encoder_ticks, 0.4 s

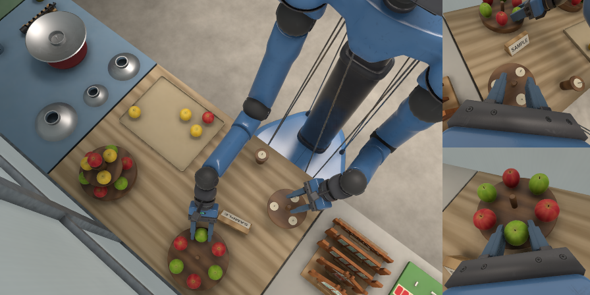R joints -6 20 83 22 -61 150, 691 -83 53, 63 38 -67, 53 -85 1, 47. L joints -5 -12 141 22 -91 154, 424 97 136, 53 -43 -73, -63 -77 0, 40. Torso joints 646. Base. Camera 760 61 1373, -26 -21 -94, -63 78 0
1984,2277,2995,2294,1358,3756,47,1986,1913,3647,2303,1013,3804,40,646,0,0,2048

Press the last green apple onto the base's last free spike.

1984,2278,3007,2285,1329,3768,41,1985,1915,3649,2302,1009,3806,40,645,0,0,2048
